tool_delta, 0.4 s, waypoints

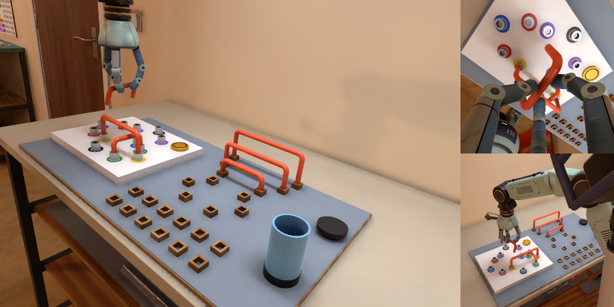R -255 188 792, 1 100 0, 91 -1 -42, 24, tips 0 -8 144, 21 16 147, -21 16 147. Base. Camera 362, 4 40 91, 100 -9 0

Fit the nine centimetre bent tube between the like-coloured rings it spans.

R511438533500500529485t500505497i499496500m500496499 B500500500
